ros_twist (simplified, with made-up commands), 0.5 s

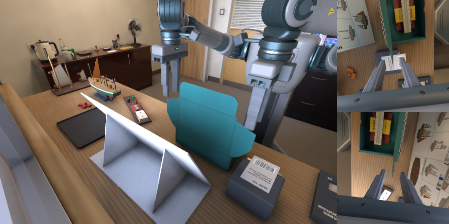R 753 -181 231, 1 0 -100, 100 -1 1, 40. L 754 118 232, 1 0 -100, -100 1 -1, 40. Base. Camera 1184 205 492, -63 -58 -52, -67 74 -1

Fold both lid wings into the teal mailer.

right_twist: {linear: {x: 0.001, y: 0.005, z: -0.001}, angular: {x: 0.00, y: 0.00, z: 0.00}}
right_gripper: {position: 0.040}
left_twist: {linear: {x: 0.000, y: 0.002, z: 0.000}, angular: {x: 0.00, y: 0.00, z: 0.00}}
left_gripper: {position: 0.040}
cmd_vel: {linear: {x: 0.000, y: 0.000}, angular: {z: 0.000}}
